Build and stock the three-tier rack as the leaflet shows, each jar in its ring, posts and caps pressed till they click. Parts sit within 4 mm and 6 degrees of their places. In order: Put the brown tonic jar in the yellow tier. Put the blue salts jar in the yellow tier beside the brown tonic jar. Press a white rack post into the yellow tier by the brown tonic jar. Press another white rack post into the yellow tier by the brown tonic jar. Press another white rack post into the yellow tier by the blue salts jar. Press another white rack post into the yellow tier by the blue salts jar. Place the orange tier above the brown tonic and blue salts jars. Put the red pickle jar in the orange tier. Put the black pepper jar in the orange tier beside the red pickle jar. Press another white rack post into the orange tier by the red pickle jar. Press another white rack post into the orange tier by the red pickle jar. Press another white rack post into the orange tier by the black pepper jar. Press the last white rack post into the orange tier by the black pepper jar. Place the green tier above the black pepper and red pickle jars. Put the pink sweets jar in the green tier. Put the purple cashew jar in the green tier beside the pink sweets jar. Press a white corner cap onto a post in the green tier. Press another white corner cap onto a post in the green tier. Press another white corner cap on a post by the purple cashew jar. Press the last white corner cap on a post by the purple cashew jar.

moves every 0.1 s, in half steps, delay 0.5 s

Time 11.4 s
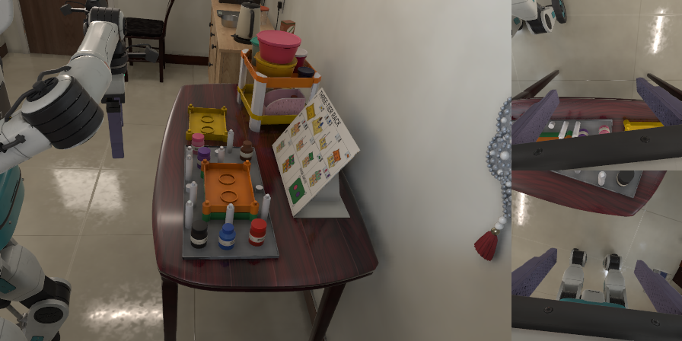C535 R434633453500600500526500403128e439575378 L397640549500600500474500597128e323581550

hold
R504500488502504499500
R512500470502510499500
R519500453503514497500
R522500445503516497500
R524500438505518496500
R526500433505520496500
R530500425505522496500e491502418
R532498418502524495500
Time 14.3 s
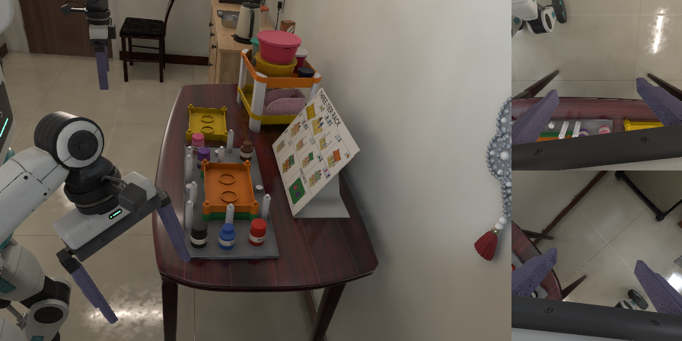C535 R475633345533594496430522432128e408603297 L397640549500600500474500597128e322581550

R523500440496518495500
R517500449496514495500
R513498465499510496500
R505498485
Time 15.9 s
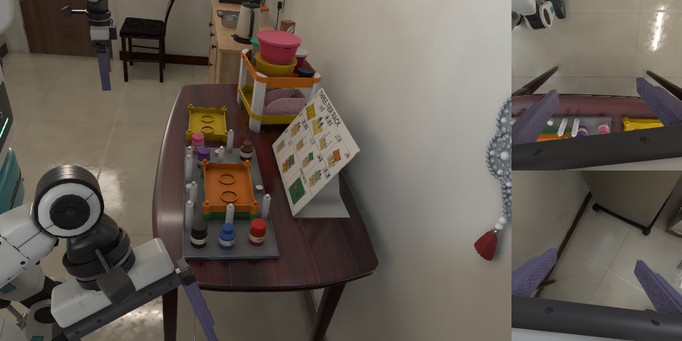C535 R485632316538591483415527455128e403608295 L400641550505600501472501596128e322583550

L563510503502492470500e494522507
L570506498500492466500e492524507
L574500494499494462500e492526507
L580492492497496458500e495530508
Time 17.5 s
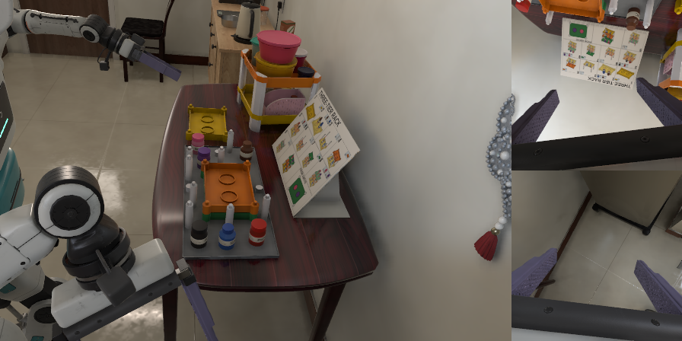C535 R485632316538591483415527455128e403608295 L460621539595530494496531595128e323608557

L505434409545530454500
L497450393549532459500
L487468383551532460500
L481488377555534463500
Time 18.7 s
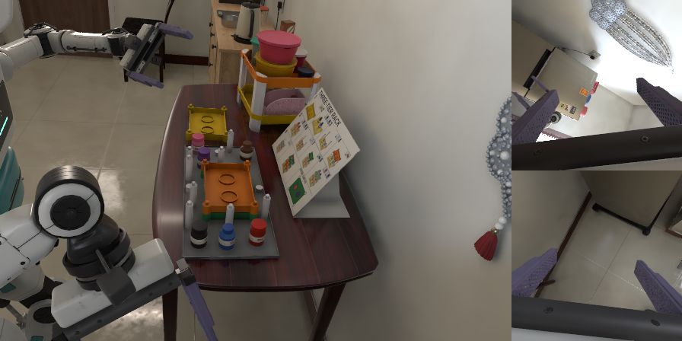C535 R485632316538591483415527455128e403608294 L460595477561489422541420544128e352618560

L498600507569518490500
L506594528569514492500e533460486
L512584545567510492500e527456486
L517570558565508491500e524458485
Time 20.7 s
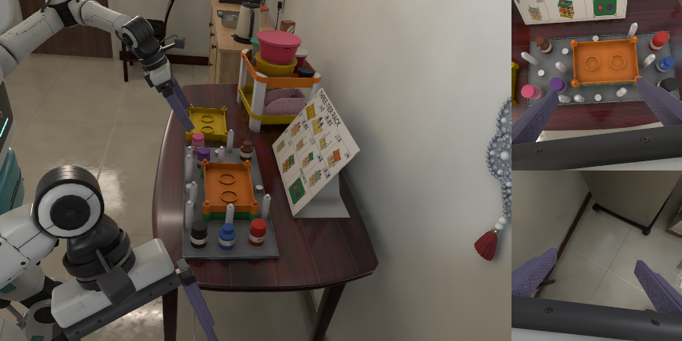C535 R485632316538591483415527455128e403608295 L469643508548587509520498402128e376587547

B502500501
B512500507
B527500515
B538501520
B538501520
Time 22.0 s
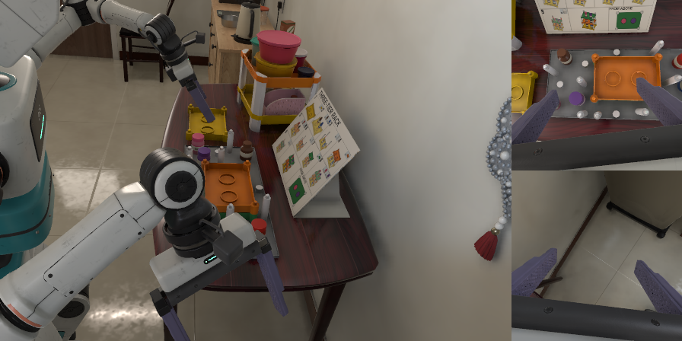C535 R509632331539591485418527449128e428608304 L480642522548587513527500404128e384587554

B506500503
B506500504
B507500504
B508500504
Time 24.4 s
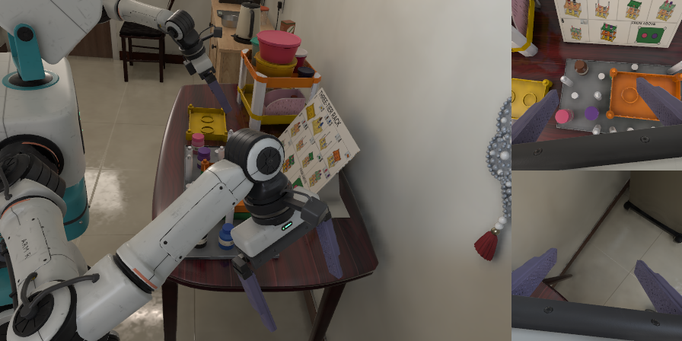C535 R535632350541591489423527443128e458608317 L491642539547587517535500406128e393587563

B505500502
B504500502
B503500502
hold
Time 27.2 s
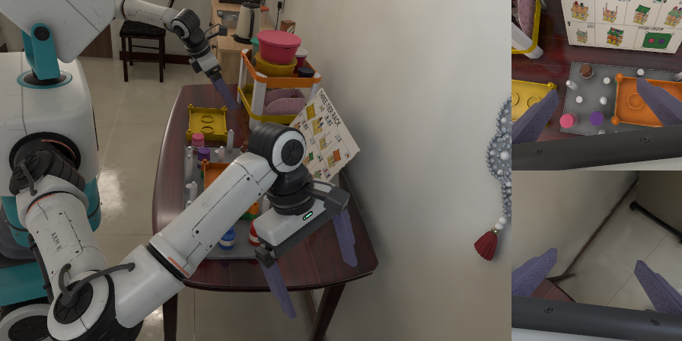C535 R542632355541591490424527441128e465608321 L494642543547587518537500407128e395587565

L558588553502470499478
L559596555501468497500
L556596554501468497500e567540473
L546590545501472497500e560538472
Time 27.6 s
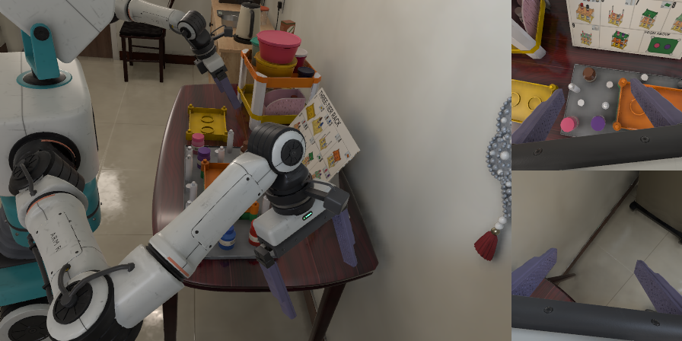C535 R542632355541591489424527441128e465608321 L500647548545587521543500410088e401589564

L535580532501480497500
L520560518501488497500
L507538508
L501516504
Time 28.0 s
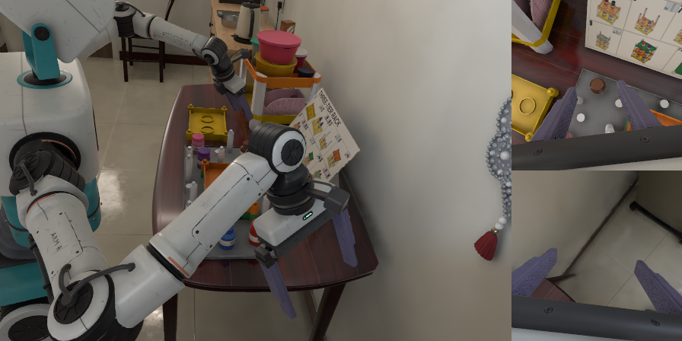C535 R542632356541591489424527441128e465608321 L512667560538587531563500423066e415597559

hold
hold
hold
L502510499
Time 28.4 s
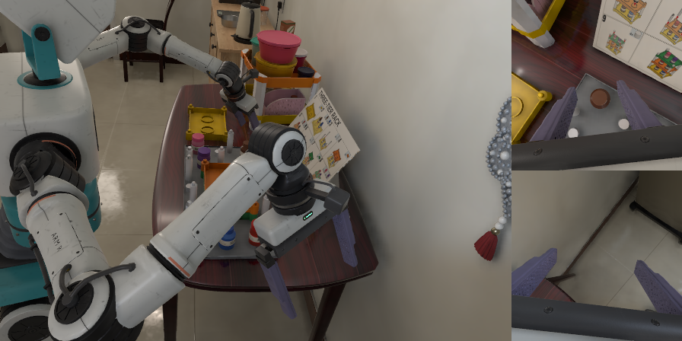C535 R542632356541591489424527441128e465609321 L517680565535587535571500430066e422604555

L502522499
L501540497
L501552497
L499562498
L500566500
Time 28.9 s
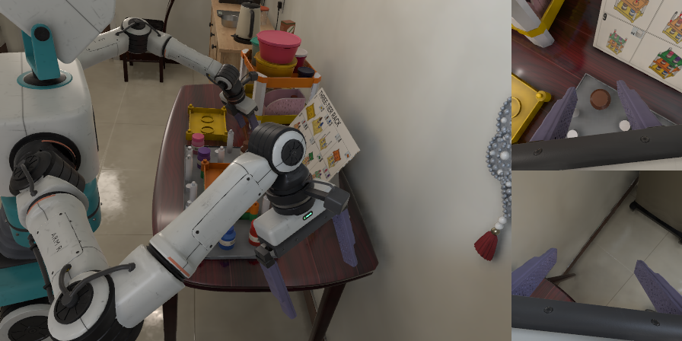C535 R542632355541591490424527441128e465609321 L517681565536586536571500429066e422605555

L500562500
L500554500
L500538500
L500526500500502500468
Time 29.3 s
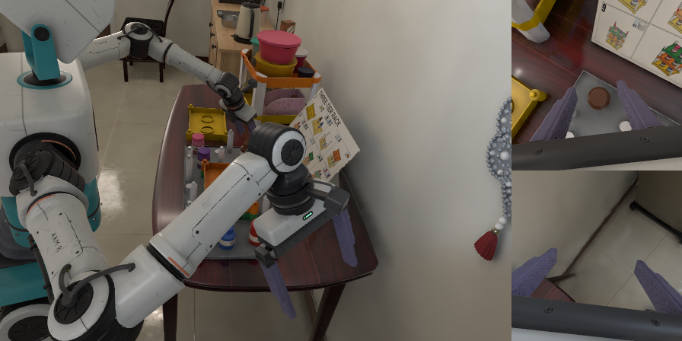C535 R542632355541591490424527441128e465609321 L518691564536586536571500429066e424610555

L500512500
hold
hold
hold
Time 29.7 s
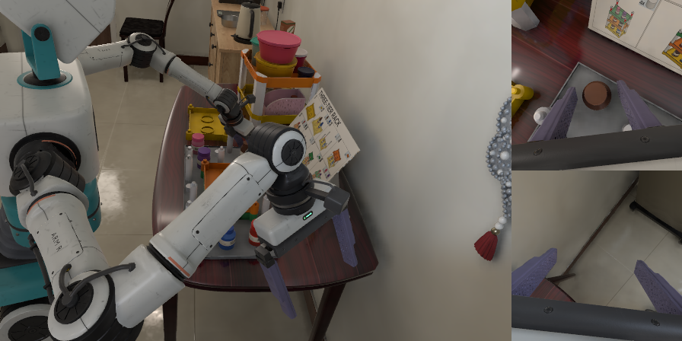C535 R542632355541591489424527441128e465609321 L517704564535587536571500429066e426616553

hold
L500496500
L500484500
Re500498500 L500468500e498476501
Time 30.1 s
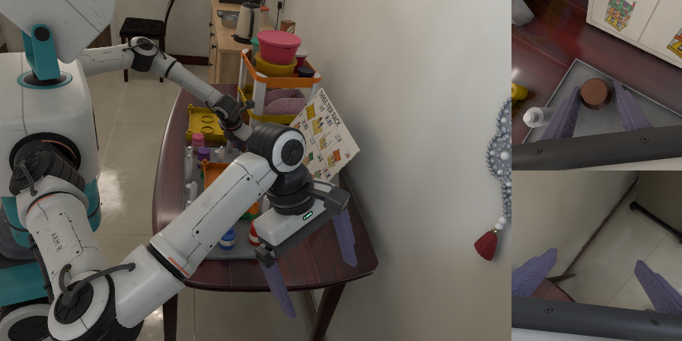C535 R542632355541591490424527441128e465609321 L517706564536586535570500429045e426617553

L499438503
L498410505
L491390516
L482384532
L468400557499498503500
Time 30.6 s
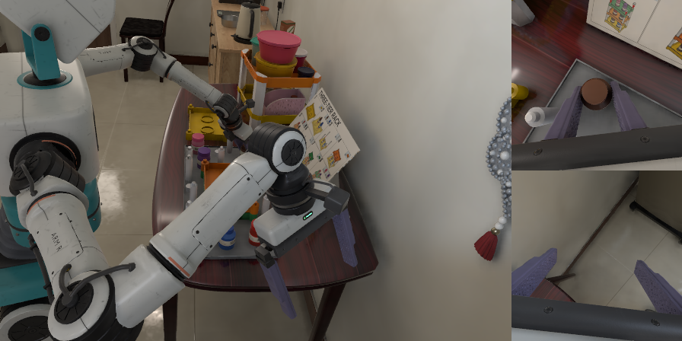C535 R542632356541591489424527441128e465608321 L517704564536586535570500429045e425615554

L454424579
L444458597
L437488608e430498534
L434508611e434508530
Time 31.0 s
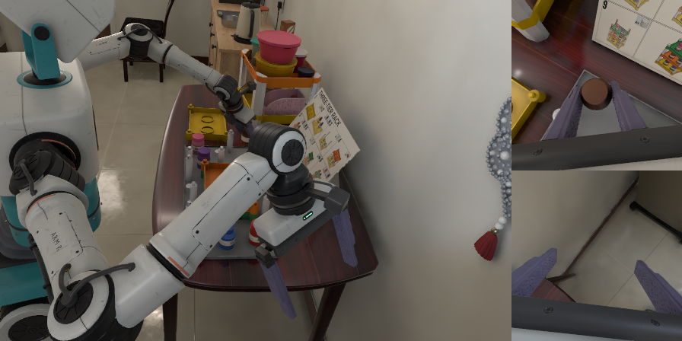C535 R542632355541591490424527441128e465608321 L516683567536586535570500429045e419604557

L434518610e439516526
L430528606e442524523
L427534603502500499500e446524520
L430546598e457526516
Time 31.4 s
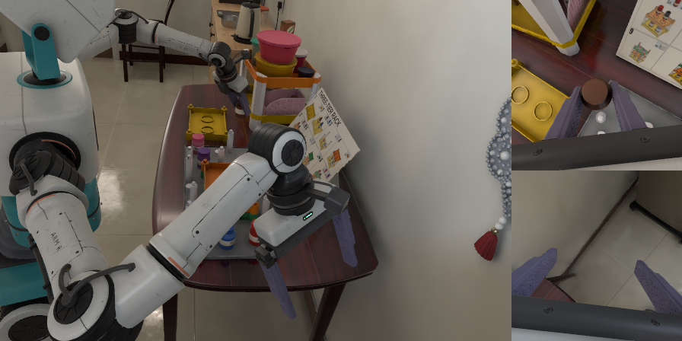C535 R542632355541591490424527441128e465608321 L506669585535587535571500429045e406601565

L434554592
L445564578
L460568559
L478556534
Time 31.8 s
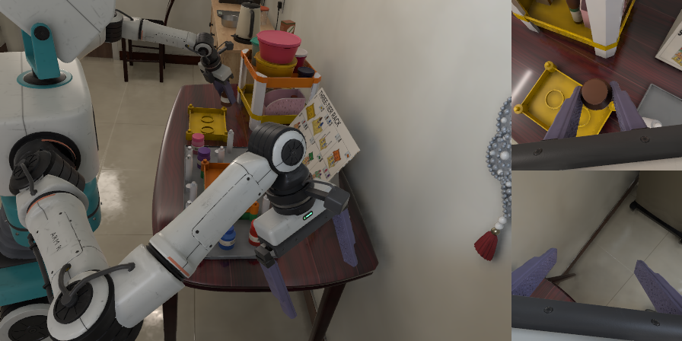C535 R542632355541591490424527441128e465609321 L491674609535587535571500429045e393605570

L492536514
L499516503
L500504500
hold
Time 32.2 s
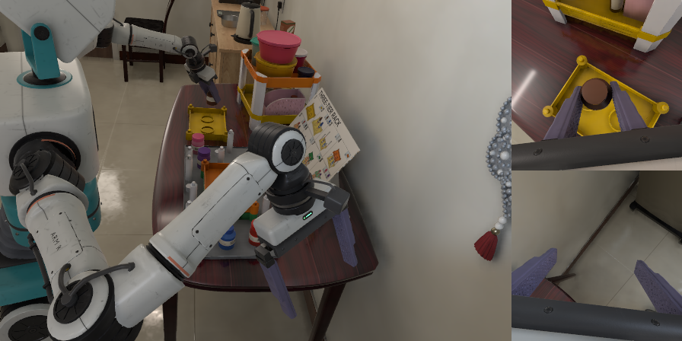C535 R542632356541591490424527441128e465608321 L478687628535587535571500429045e388612572

hold
L499508498
L499518496
L499532496
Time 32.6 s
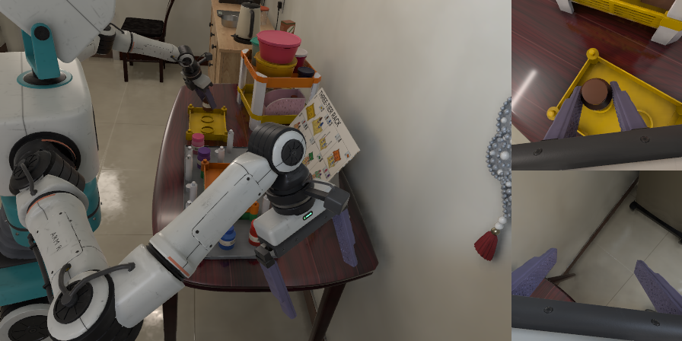C535 R542632355541591490424527441128e465608321 L476694631535586536571500429045e389615572

L499542498
L497538499
L500528500
L500520500
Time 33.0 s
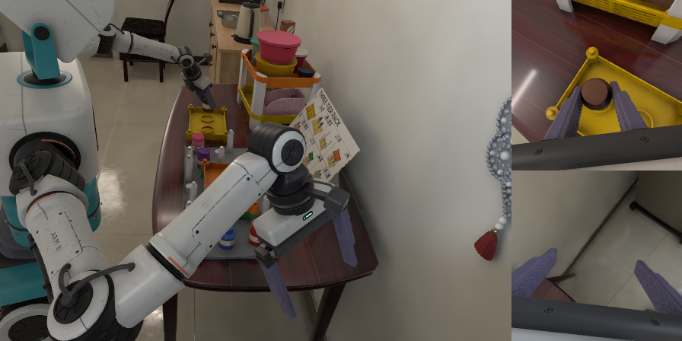C535 R542632355541591490424527441128e465608321 L476696631535587536571500429045e389615572

L502516499
hold
hold
L498500501
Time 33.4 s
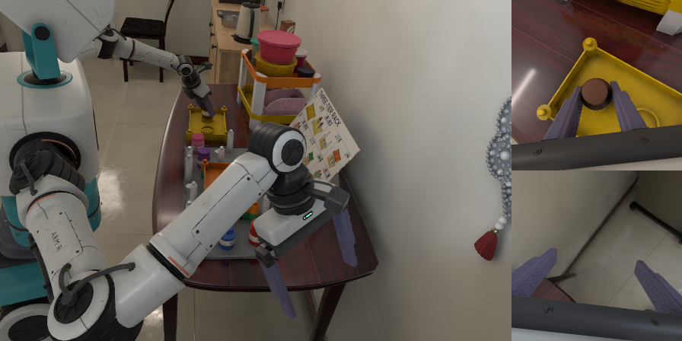C535 R542632356541591489424527441128e465608321 L475704631535587536571500429045e391619571

hold
L498500501500500500515
hold
L500500500
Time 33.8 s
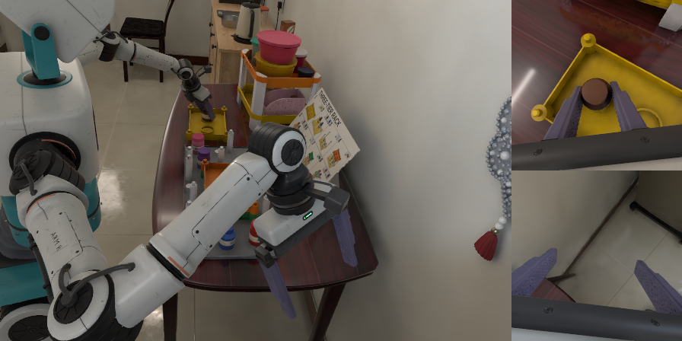C535 R542632355541591490424527441128e465608321 L475706631535587536571500429045e392620571

hold
L500498500
L500486500
L500470500
L500446500
L501428497500500500506
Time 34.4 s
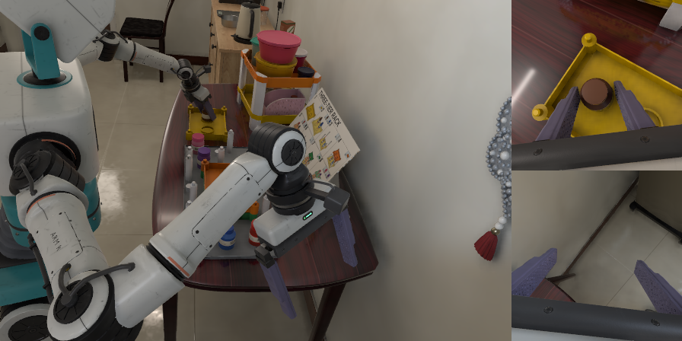C535 R542632355541591490424527441128e465608321 L475706631535587536571500429060e391620571

L502430493
L504442482e485468501
L507454450
L513462419
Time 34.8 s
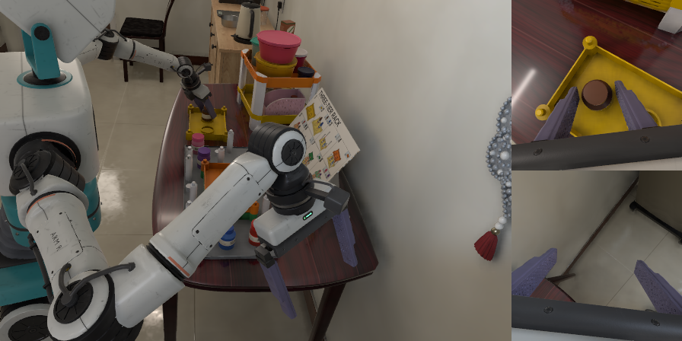C535 R542632356541591489424527441128e465608321 L475702631535587536571500429060e389617572

L515470395
L517476383498500501500
L520480375498502501500
L520484373498504501500e516482496
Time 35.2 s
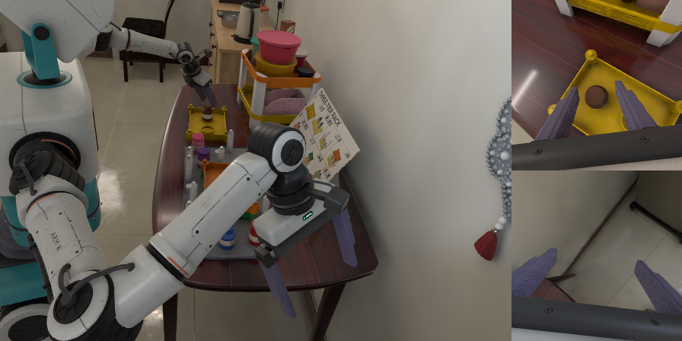C535 R542632356541591489424527441128e465608321 L476687627535586536571500429066e385610572

L522486373498510501500e519480495
L522488373498518501500e519482495
L522488373498522501500
L523490370498524501500
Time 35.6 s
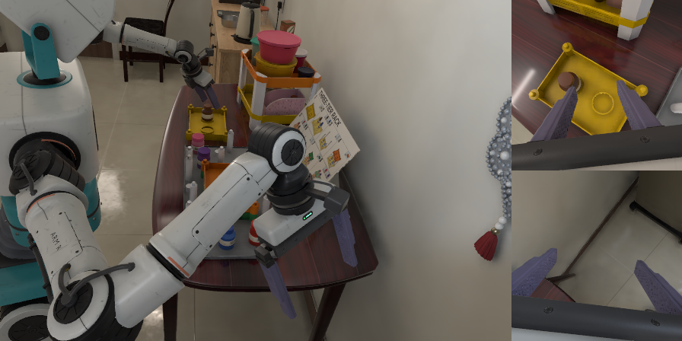C535 R542632355541591489424527441128e465608321 L479681604536586536571500429066e382607573

L523494370498526501500
L523496370498528501500e546488487
L523496372500528500500e555484482
L523498372500528500500e560486478
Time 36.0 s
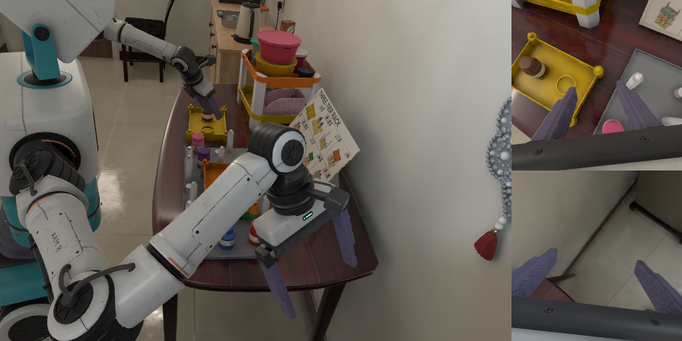C535 R542632355541591489424527441128e465608321 L483677576539586532563500423066e387603571

L525500370498530501500e566490471
L525500370498528501500e570490466
L523500372498526501500e571492461
L523500372498526501500e573494454
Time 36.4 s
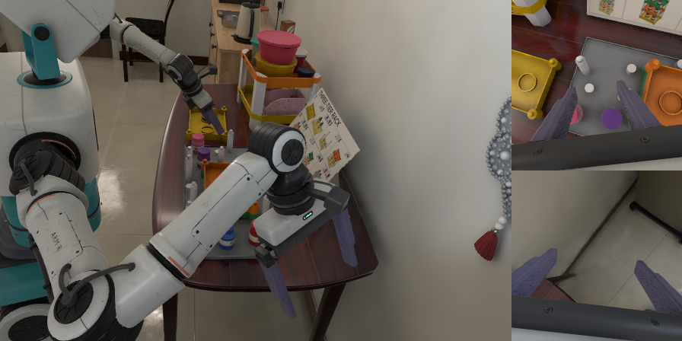C535 R542632356541591489424527441128e465608321 L488676547544587524547500412066e397600568

L525500371497524499500e576496445
L523502372499520498500
L524502374499514498500
L524502374500508500500
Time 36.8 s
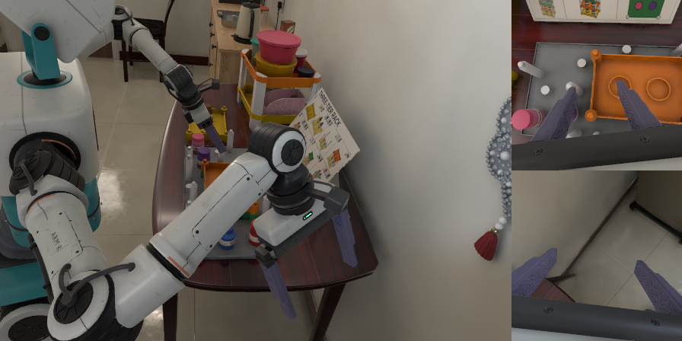C535 R542632356541591489424527441128e465608321 L493676519548587514528500404066e413598561

L524504374500504500500e572502405
L524506378e562502403
L521510390e550510409
L517516406e537514420
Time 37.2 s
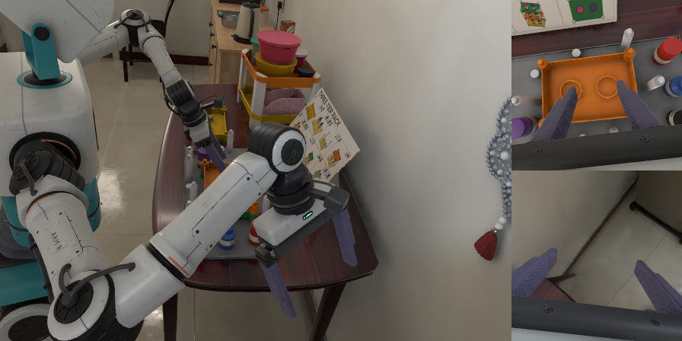C535 R542632356541591489424527441128e465608321 L498676491550587506512500401066e430598546

L511518438
L507516468
L502510489
hold
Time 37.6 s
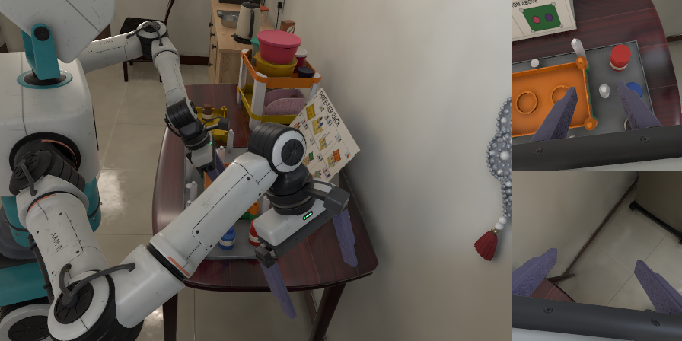C535 R542632355541591489424527441128e465608321 L503677463549587505509501400066e444599525

L500500500
hold
L500502500
L500510500
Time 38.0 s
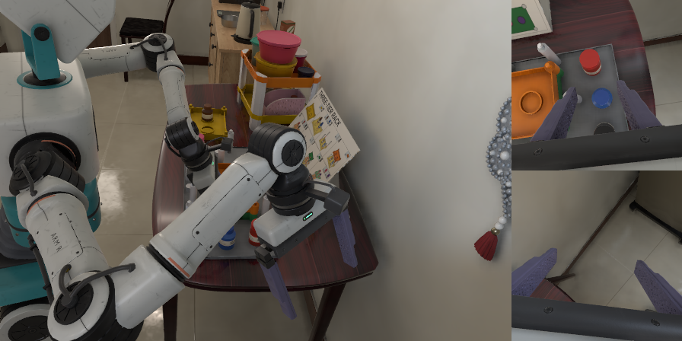C535 R542632355541591489424527441128e465608321 L505681451550587505509501400066e447602516

L502522499
L502538499
L502552499498502501500
L502562499
L502566499
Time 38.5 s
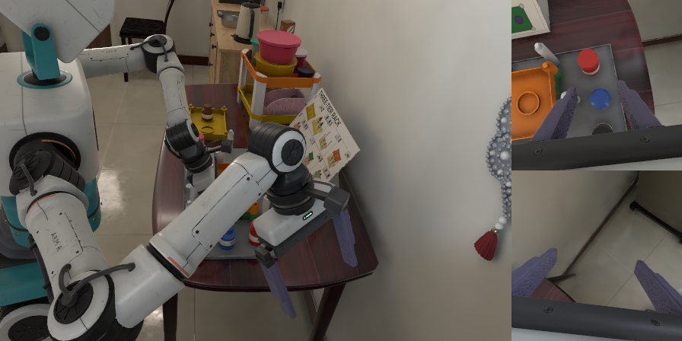C535 R542632355541591490424527441128e465608321 L505681451550587505509500400066e447602516

L499562498
L500554500
L499540498
L500526500500500500468
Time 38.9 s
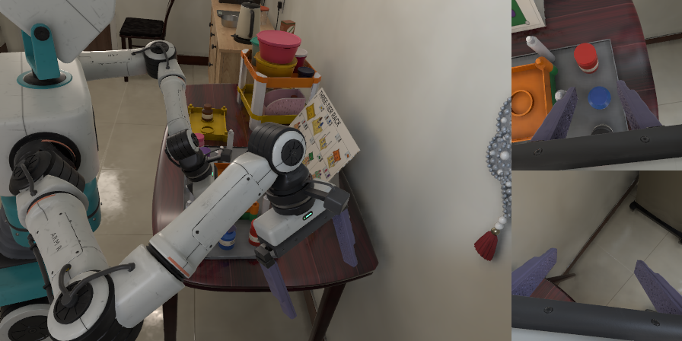C535 R542632355541591490424527441128e465608321 L506690451549587504508500400066e448609515

L500512500
hold
hold
hold
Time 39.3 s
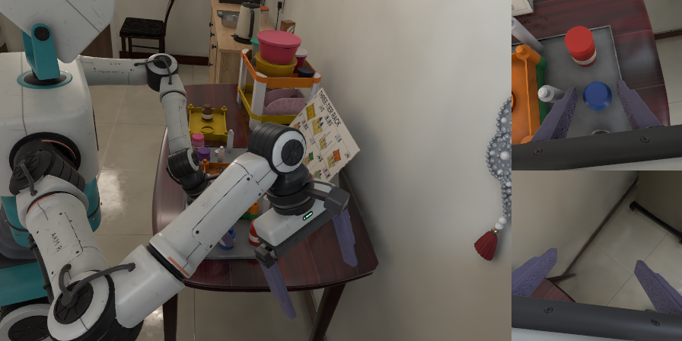C535 R542632355541591489424527441128e465608321 L506704451549587504508500400066e449616513

hold
hold
hold
hold
hold
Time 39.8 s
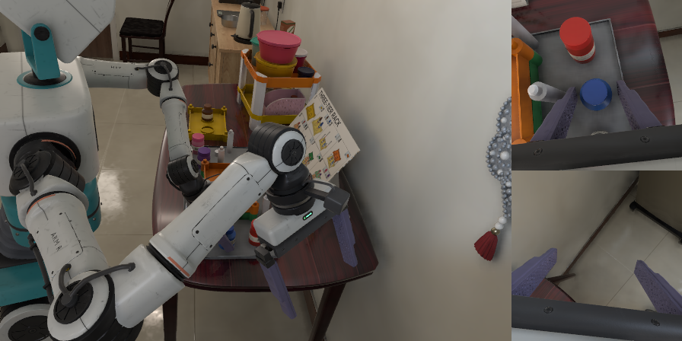C535 R542632355541591489424527441128e465608321 L506706451549587504508500400066e449617513

L500498500
L500488500
L501470502e501476504
L501442502e497458510
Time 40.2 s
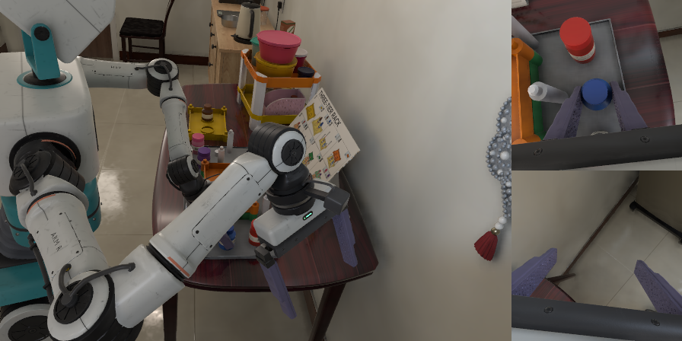C535 R542632355541591490424527441128e465608321 L506706451549587504508500400045e449617513

L499414503e494444513
L498394507
L498382511
L496376523
L492382535
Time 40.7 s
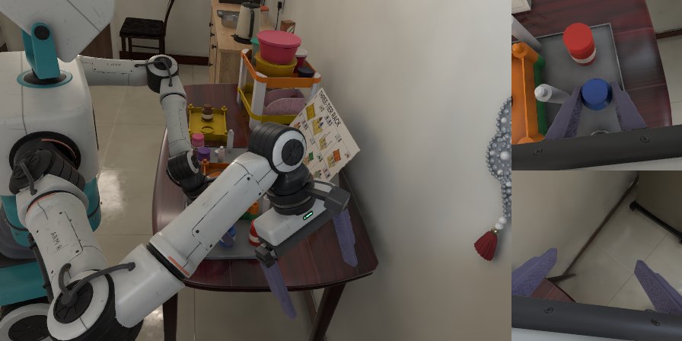C535 R542632356541591490424527441128e464608320 L506699451550587503508499400045e449612514

L488402555
L484426578
L481464601
L478498615e439498590
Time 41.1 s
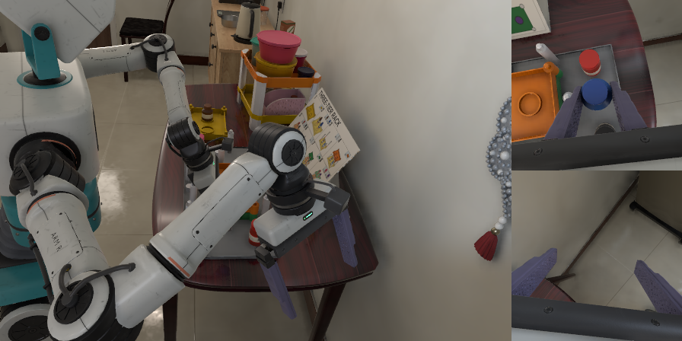C535 R542632355541591490424527441128e465608321 L505674454550587504508499400045e445598520

L476524620e433512591
L478534619e429524586
L478536619e425530579
L478532619e419528570
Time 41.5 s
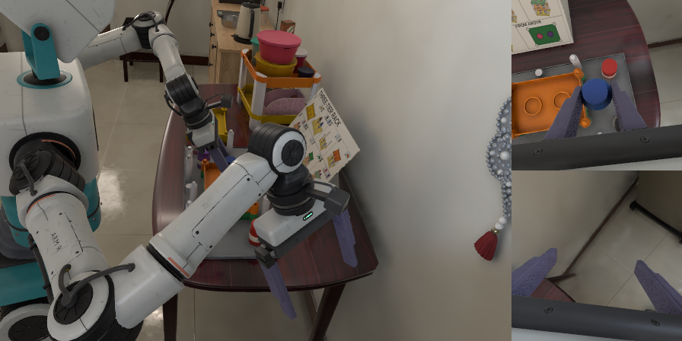C535 R542632355541591490424527441128e465608321 L502658470550587503508499400045e436591535

L478526621e413526564
L478522621e411524554
L479516623e410524546
L480512625502498499500e413522536
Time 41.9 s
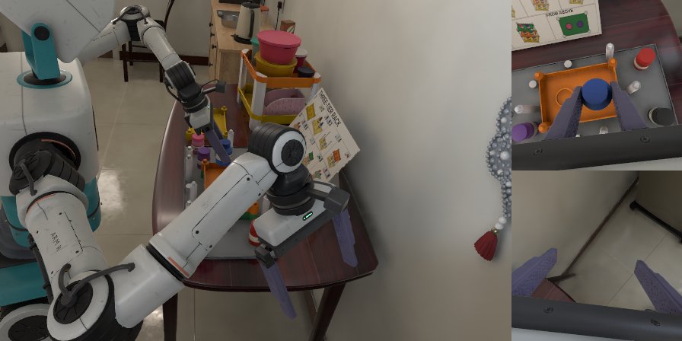C535 R542632355541591490424527441128e465608321 L497664497550587503508499400045e420595555

L480510625e419522528
L482510624e428516518
L481510622
L479510623
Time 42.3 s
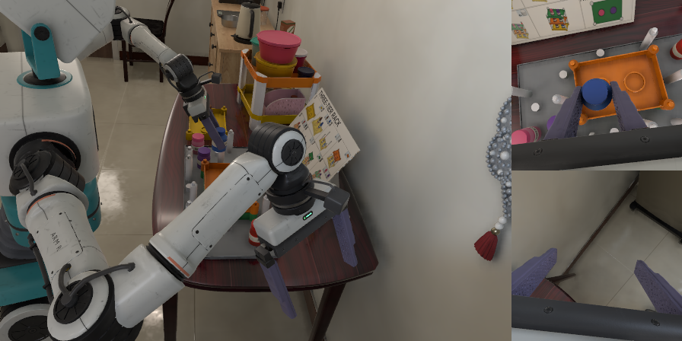C535 R542632356541591490424527441128e465608321 L493669523550587503508499400045e400601567

L480512625
L481518622
L480528620
L479538618e490512502
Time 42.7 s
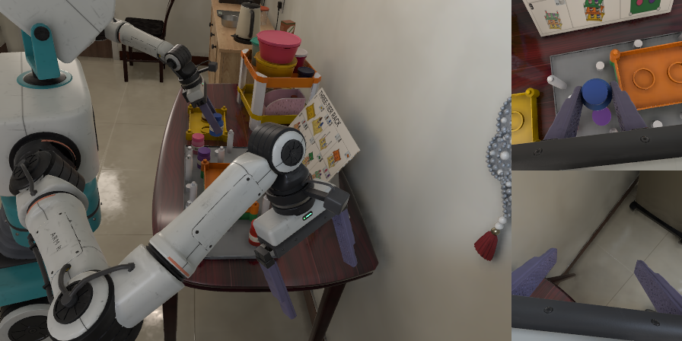C535 R542632355541591489424527441128e465609321 L488671551550587504508499400045e384605572

L480546614
L480554608
L482560592
L486560571
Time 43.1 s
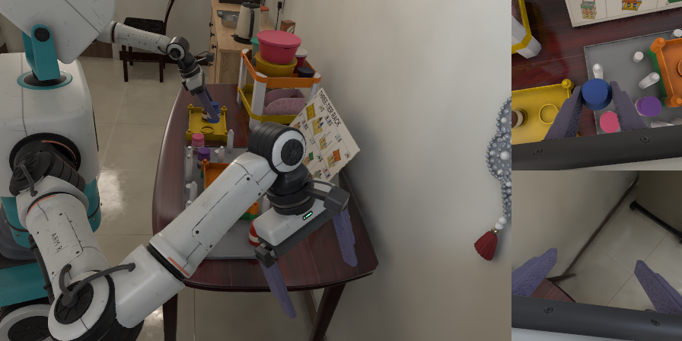C535 R542632355541591490424527441128e465609321 L484676578550587503508499400045e376610573

L492548543
L496532518
L500514504
L498504501
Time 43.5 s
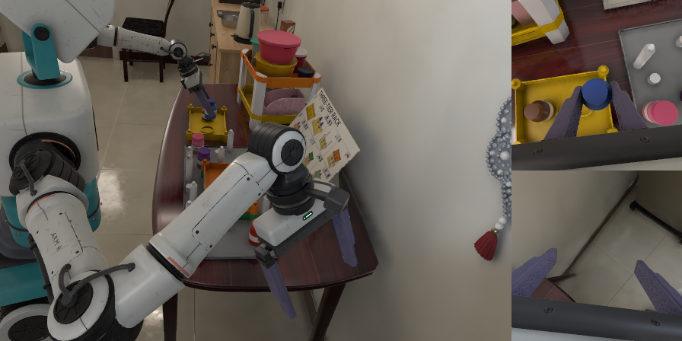C535 R542632356541591489424527441128e465608321 L480687601550587503508499400045e377614573

hold
hold
L500506500
L498516501
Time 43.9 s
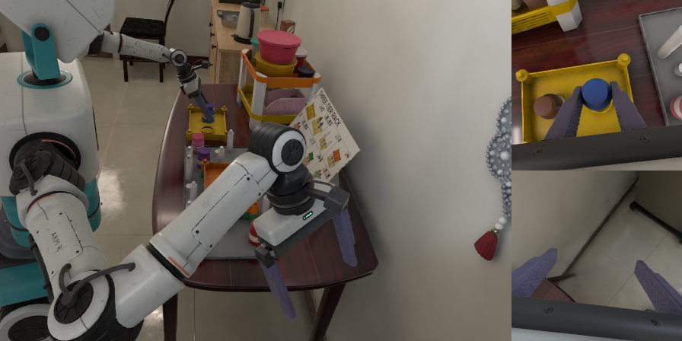C535 R542632355541591490424527441128e465608321 L479695607550587504509500400045e380617573

L497530499
L497538499
L498536501
L500526500
L500518500
